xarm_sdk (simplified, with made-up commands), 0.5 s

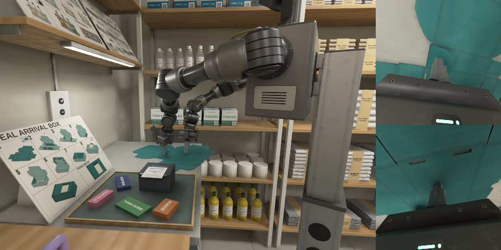R 574 -127 17, -3 31 -95, -99 -15 -2, 0. L 642 2 34, 29 -9 -95, 12 -98 14, 0. Base. Camera -81 819 396, 55 -81 -18, -83 -56 1
right.set_servo_cartesian([574.4, -126.9, 17.1, -178.9, 18.0, -81.1])
right.set_gripper_position(0)
left.set_servo_cartesian([641.8, 1.7, 33.7, 171.9, -15.9, 9.4])
left.set_gripper_position(0)
base.move(0.0, 0.0, 0.0)

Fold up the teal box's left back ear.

right.set_servo_cartesian([574.3, -127.0, 8.2, -179.0, 17.9, -81.0])
right.set_gripper_position(4)
left.set_servo_cartesian([642.5, 6.0, 37.8, 169.8, -14.7, 17.2])
left.set_gripper_position(4)
